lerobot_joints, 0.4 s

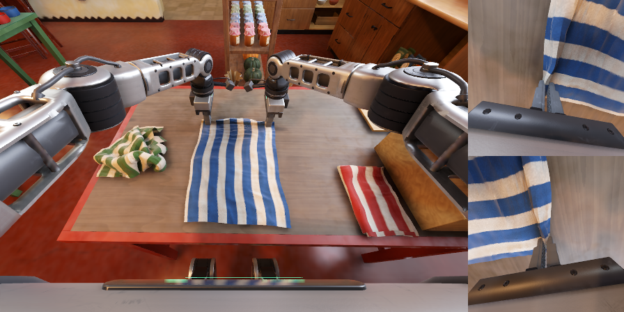R joints 79 13 -96 47 88 -77 -54, 580 -127 814, 0 0 -100, 100 -3 0, 5. L joints 79 5 -98 36 90 -76 -60, 592 96 814, 1 0 -100, -100 2 -1, 6. Torso joints 392. Base. Head 0 54. Camera 112 0 1255, 58 0 -81, 0 -100 0
{"right_j1.pos": 79.1, "right_j2.pos": 13.2, "right_j3.pos": -95.6, "right_j4.pos": 47.2, "right_j5.pos": 87.6, "right_j6.pos": -76.7, "right_j7.pos": -53.6, "right_grip.pos": 5, "left_j1.pos": 79.4, "left_j2.pos": 4.7, "left_j3.pos": -97.5, "left_j4.pos": 35.9, "left_j5.pos": 90.4, "left_j6.pos": -76.2, "left_j7.pos": -59.5, "left_grip.pos": 6, "t1.pos": 392.3, "forward.pos": 0.0, "left.pos": 0.0, "turn_left.pos": 0.0, "pan.pos": 0.0, "tilt.pos": 54.3}

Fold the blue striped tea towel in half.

{"right_j1.pos": 79.1, "right_j2.pos": 14.8, "right_j3.pos": -95.8, "right_j4.pos": 50.8, "right_j5.pos": 87.2, "right_j6.pos": -76.6, "right_j7.pos": -51.7, "right_grip.pos": 2, "left_j1.pos": 80.6, "left_j2.pos": 6.2, "left_j3.pos": -100.9, "left_j4.pos": 39.5, "left_j5.pos": 93.3, "left_j6.pos": -75.2, "left_j7.pos": -57.6, "left_grip.pos": 3, "t1.pos": 391.5, "forward.pos": 0.0, "left.pos": 0.0, "turn_left.pos": 0.0, "pan.pos": 0.0, "tilt.pos": 54.2}
